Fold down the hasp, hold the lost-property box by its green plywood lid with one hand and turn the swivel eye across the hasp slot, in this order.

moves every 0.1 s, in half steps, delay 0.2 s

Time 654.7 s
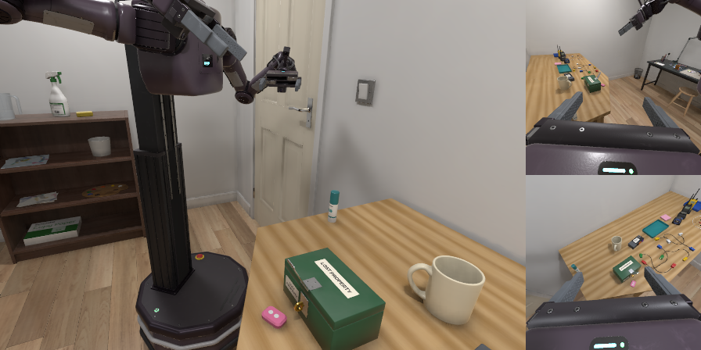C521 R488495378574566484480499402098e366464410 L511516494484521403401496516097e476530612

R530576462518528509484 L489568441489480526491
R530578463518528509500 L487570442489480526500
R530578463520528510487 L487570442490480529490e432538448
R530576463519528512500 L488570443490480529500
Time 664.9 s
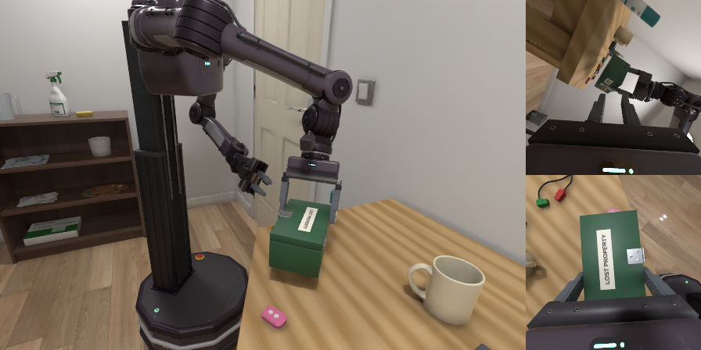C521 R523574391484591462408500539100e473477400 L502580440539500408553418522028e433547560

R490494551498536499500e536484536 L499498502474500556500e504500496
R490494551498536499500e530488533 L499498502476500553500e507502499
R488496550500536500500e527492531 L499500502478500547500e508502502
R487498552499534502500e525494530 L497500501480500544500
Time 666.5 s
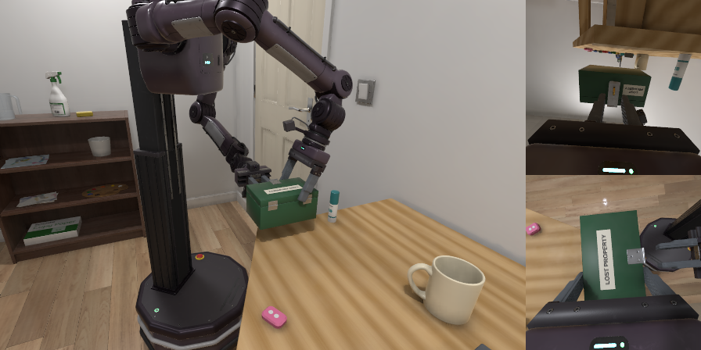C521 R518574421461591484461500592100e486470415 L502580440539500408592500539028e434546559

R496496503
hold
L498498504
R497496501
hold
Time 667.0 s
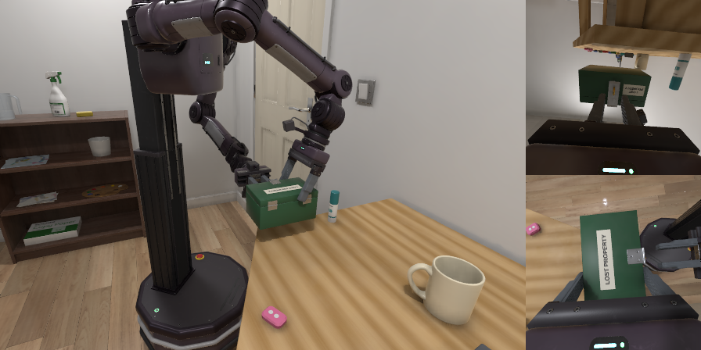C521 R518574421461591484461500592100e486470415 L502580440539500408592500539028e433546559

L502498496500500500494e505508498
L507498486502500501500e520512496
L512496477502500501488e528508489
L515496470e531504482
L513498473e531506487
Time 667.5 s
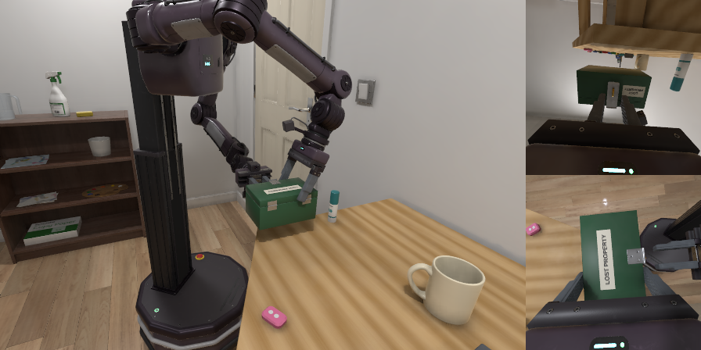C521 R518574421461591484461500592100e486471414 L504580437539501408592500539019e436547558

Le528508503
Le526506515
L500496500e524504510
L504498491e520502492
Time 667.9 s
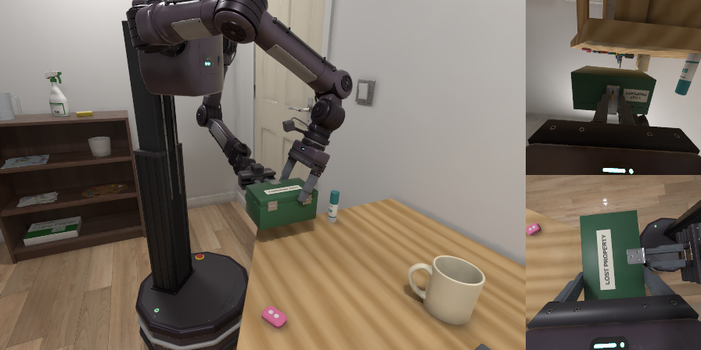C521 R518574420461591484461500592100e486471414 L506580433539501408592500539016e442549558

L505498485e514502485
hold
hold
hold
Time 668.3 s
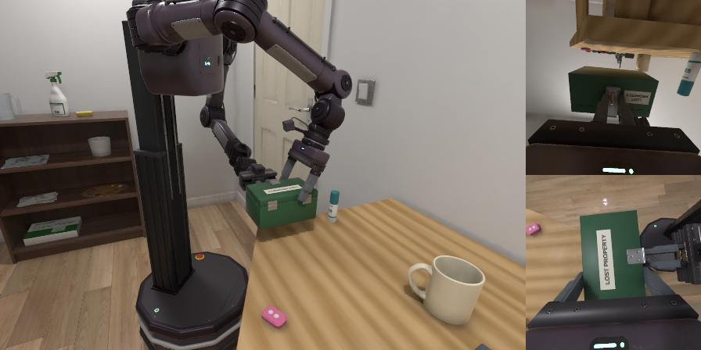C521 R518574420461591484461500592100e486471414 L506580431539501408592500539016e445549557

L500498504500500500484
hold
hold
hold
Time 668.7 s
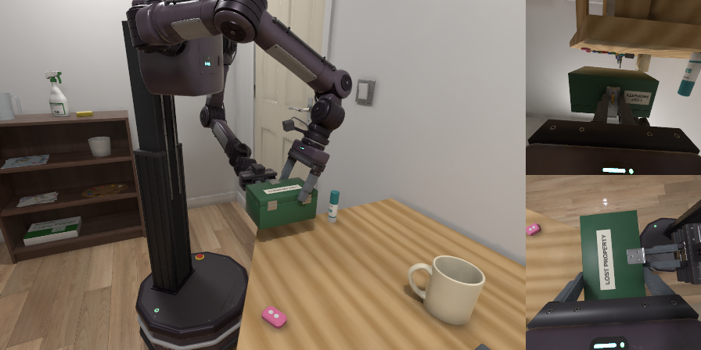C521 R518574421461591484461500592100e486471414 L507580431539501408592500539016e445549557

hold
hold
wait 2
L501500503509500478500
L501500503522500453500
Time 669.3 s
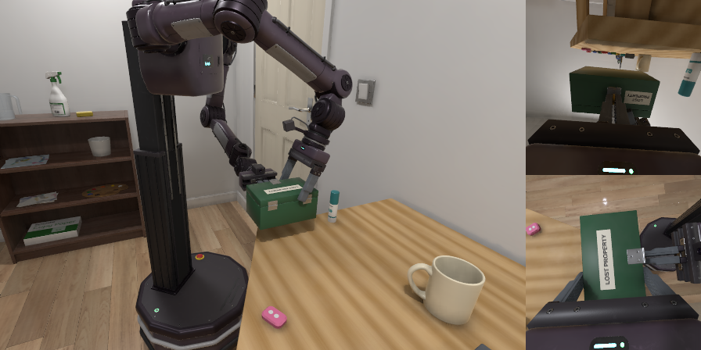C521 R518574421461591484461500592100e486471414 L506580431539501408592500539004e445549557

L501498503530500432500
L498498504537500418500
L498498504540500408500
L499498502540500406500
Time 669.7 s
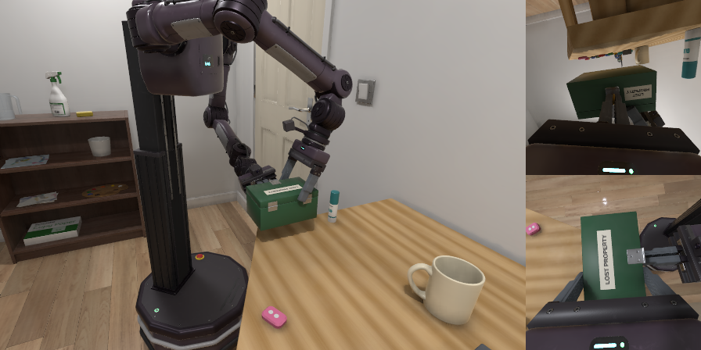C521 R518574421461591484462500592100e486471414 L507580431539501408584458535004e451550561

L501496503540502408500
L501496503540502412500
L501496503532500427500
L499496502523500445500
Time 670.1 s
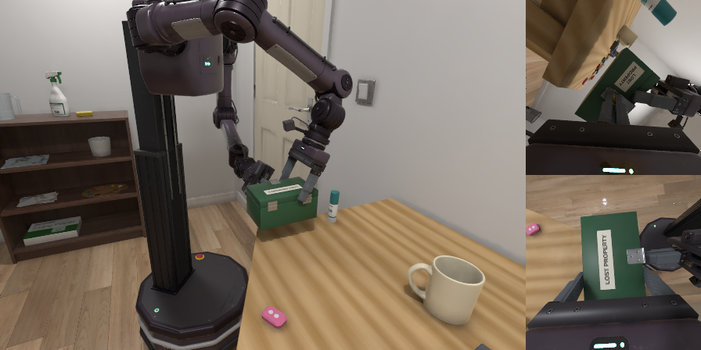C521 R518574421461591485462499592100e486471414 L506580431539501408534407513004e461550564

L499496502513500471500
hold
hold
L501496503500500500514
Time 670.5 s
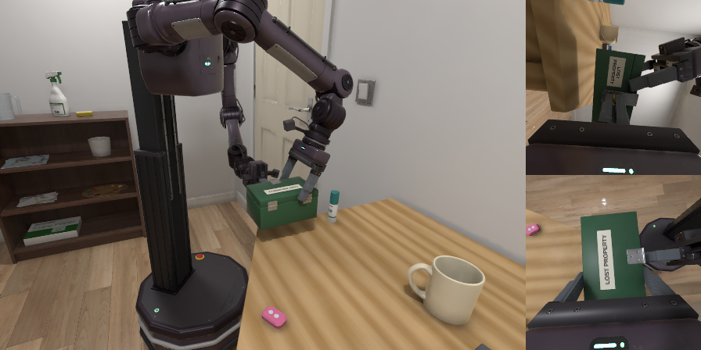C521 R518573421461591485462499592100e486471414 L506580431539501408501400499004e464550565

hold
hold
hold
hold
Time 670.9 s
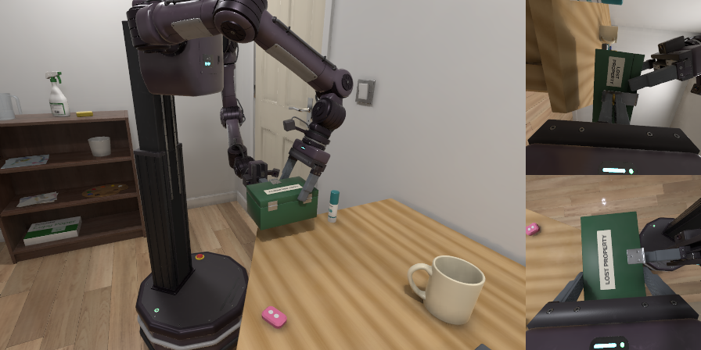C521 R518573421461591485462499592100e486471414 L506580431539502408500400498004e464550565

hold
L496500504
L489500517
L483498534499500502520
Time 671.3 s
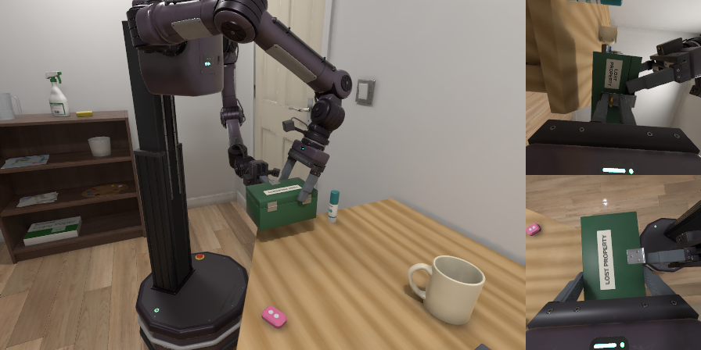C521 R518574421461591484461500592100e486471414 L507580431539502408500400498018e464550565

R498496504 L478492549
R499496502 L474488556498500499533
R501496489500490500500e504490506 L475484555
R502498474499478502500e508480515 L479482546500500500540
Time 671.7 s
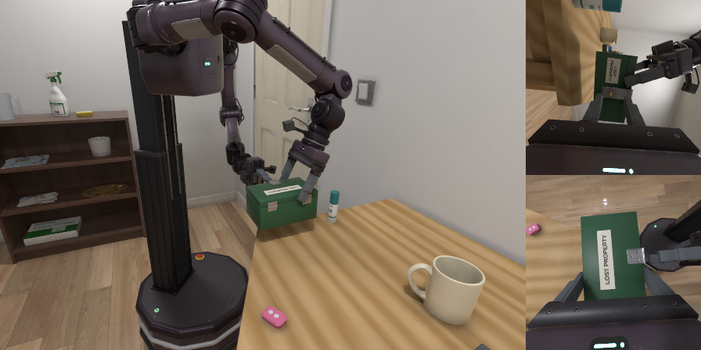C521 R518574421461591484461500592100e486471414 L503579441539502408501400499052e462550575

R504496462497470501500e505480512 L481480542
R505496453497466501500e502486505 L482482540498500499531
R505498451497464501500 L484484537
R506498452497462501500 L485486530
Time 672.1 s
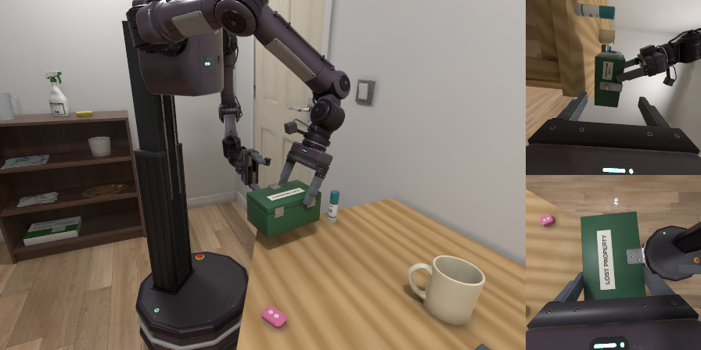C521 R519574412465590475443500582100e486466415 L499575450539502408501400499106e460548585

R506498452497462501500 L491490518
R506498452497462501500
R507498450498464499500e483504476
R507496450498464499500e478508469
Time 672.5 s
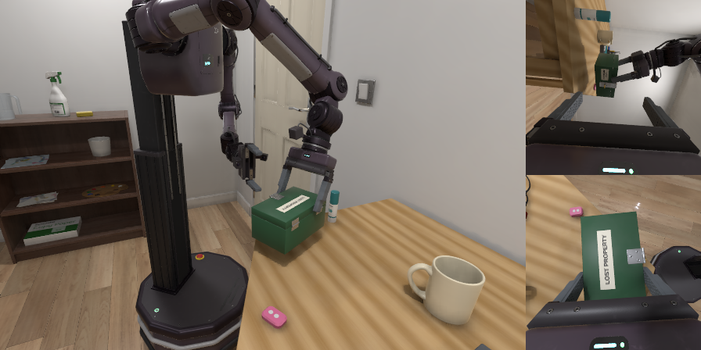C521 R521574401473590465421501562100e484464413 L497573454539501408501400499110e459546589

R505498449499464502500e476512468
R507498450497464501500e472516466
R505500449497464501500e469518464
R505500449500462500500e463516461
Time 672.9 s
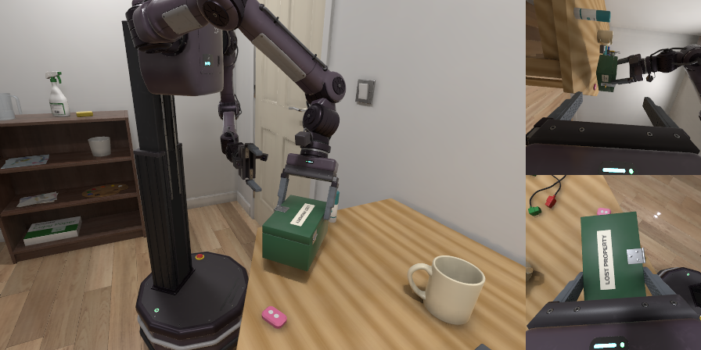C521 R523575389484589458407501537100e478466405 L497573454539501408500400499110e459546589

R506500447500462500500e461516462
R506500447498462499500e454520461
R507500450498464499500e455524464
R506500447498464499500e454524466
